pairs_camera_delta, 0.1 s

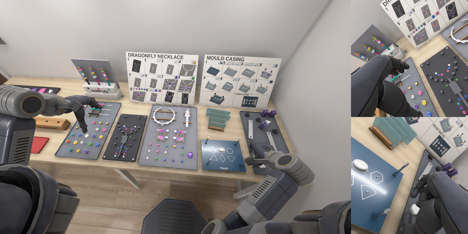R 349 183 627, 5 60 80, 11 -80 60, 18, tips 17 24 106, 17 70 107, 6 44 74, -10 40 66, -21 39 60. L -333 2 544, 0 61 79, -9 79 -61, 96, tips 15 12 123, 21 -106 124, 4 -106 125, -13 -107 122, -28 -104 102. Base. Camera 664, 0 -61 -79

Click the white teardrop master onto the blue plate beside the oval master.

R: position x=+18 y=+11 z=+2 rotation rx=-0.1 ry=+8.0 rz=+12.1 thumb thumb_x=+0 thumb_y=+0 thumb_z=+0 index index_x=-1 index_y=+0 index_z=+0 middle middle_x=+0 middle_y=+0 middle_z=+0 ring ring_x=+0 ring_y=+0 ring_z=+0 little little_x=+0 little_y=+0 little_z=+0 | L: position x=+0 y=+0 z=+0 | base forward=+0 left=+0 turn_left=+0.0
